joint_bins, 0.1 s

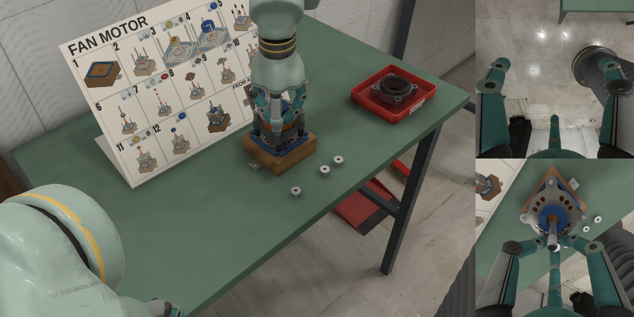R joints 103 36 -106 85 -110 100 33, 563 -230 126, 0 0 -100, -95 30 0, 19, tips 0 -19 146, 16 8 147, -14 9 147. L joints 115 43 -104 85 -111 116 -89, 539 290 231, 0 0 -100, 0 -100 0, 142, tips 0 82 147, 71 -41 147, -71 -41 147. Torso joints 342. Base. Camera 377 362 676, 29 -63 -72, -93 -35 -7

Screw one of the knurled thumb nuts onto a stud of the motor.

130 128 125 128 130 126 91 28 128 130 129 125 127 128 127 127 128 128 128 128 128 128 128 128 255 128 128 128 128 128 128 128 128 128 128 128 128 128
